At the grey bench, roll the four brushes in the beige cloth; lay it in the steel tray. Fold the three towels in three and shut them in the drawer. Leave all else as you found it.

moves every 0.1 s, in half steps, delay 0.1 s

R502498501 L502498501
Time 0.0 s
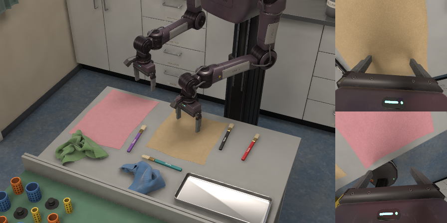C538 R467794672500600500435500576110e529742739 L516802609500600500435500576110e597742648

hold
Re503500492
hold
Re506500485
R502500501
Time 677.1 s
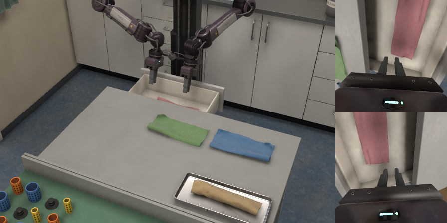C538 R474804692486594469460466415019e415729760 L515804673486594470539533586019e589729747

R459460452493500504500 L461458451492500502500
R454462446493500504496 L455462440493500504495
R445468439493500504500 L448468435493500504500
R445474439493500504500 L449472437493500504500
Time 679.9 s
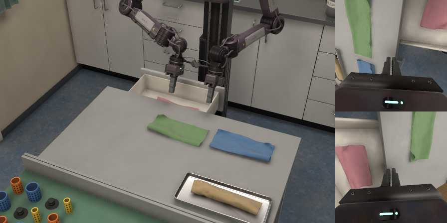C538 R500793655482591462462458418004e450725740 L541793635482591462538542583004e618736716

hold
hold
hold
hold
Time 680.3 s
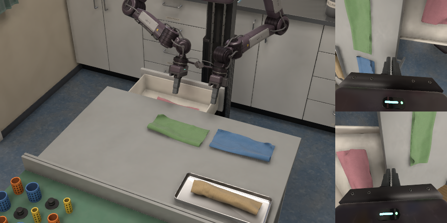C538 R502793654482591461462458418004e454725738 L544793634482591462538542583004e622736713

hold
hold
hold
hold
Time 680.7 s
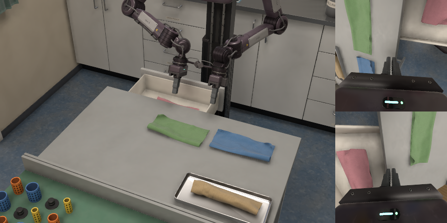C538 R502793653482591461462458418004e454725737 L544793634482591462538542583004e622736714

hold
R496498497 L496498497
R484500468 L484500468
R471500436 L470500437
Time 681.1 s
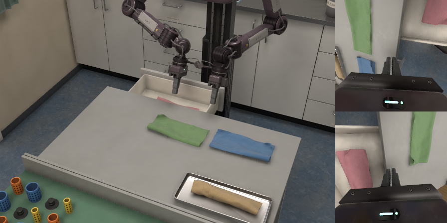C538 R502793652482591461462458418004e455725737 L543793633482591462538542583004e622737714

R464502422 L462502423
R466504425 L463504425
R468502433 L468504433
R471502439 L472504440498500501500
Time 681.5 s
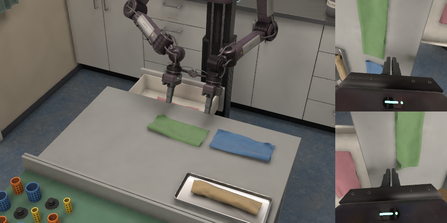C538 R494794635482591462462458418004e457724729 L535794616483591462538541583004e609739704

R473504442 L472506445
R473506442 L472508445
R473508442 L473512444
R474512446 L475516447
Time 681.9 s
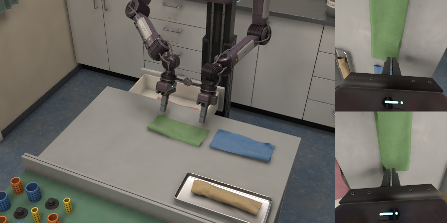C538 R488796622482591462462458418004e460721720 L529797603482591462538542582004e600739693

R482516460 L481516462
R488516475 L487516477
R494516489 L494516489e479494487
R497518499 L498514496
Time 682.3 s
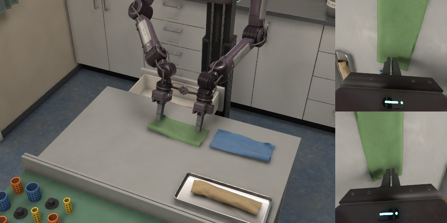C538 R484800613482591462462458418004e465718712 L525801595482591462538542582004e593736685

R498520501 L498512501
R498518501 L500512500
R501510502 L500508500
R501502502
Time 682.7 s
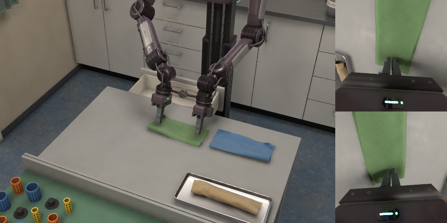C538 R483804613482591461462458418004e467718711 L525804594482591462538542582004e591736685

hold
hold
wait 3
L502496504
hold
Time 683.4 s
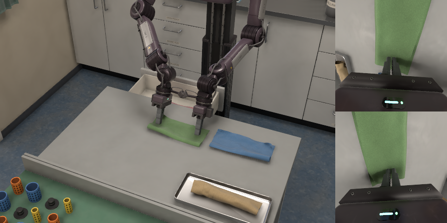C538 R484804613482591461462458418004e467718711 L525804594482591462538542582004e591736685

hold
hold
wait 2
R501500502 L500500500
L500502500
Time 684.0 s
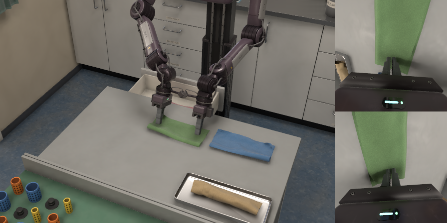C538 R484804613482591461462458418004e467718711 L525804594482591462538542582004e591736685

R501500502
R499500503 L501500502
L500500500
R499500503 L500502500
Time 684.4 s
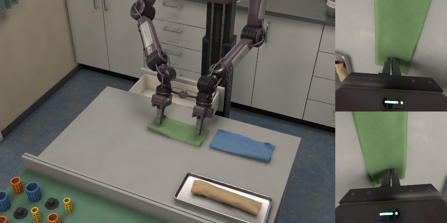C538 R484804613482591461462458418004e467718711 L525804594482591462538542582004e591736684

hold
R498500505 L499502507
R497500511 L500504512
R497502515 L499504514
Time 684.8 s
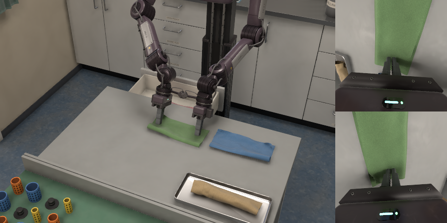C538 R483805613482590461462457418004e467718711 L525805594482591462538542582004e591736684

R498504517 L498506517
R496504518 L497506520
R495504521 L496506523
R495506523 L498508526
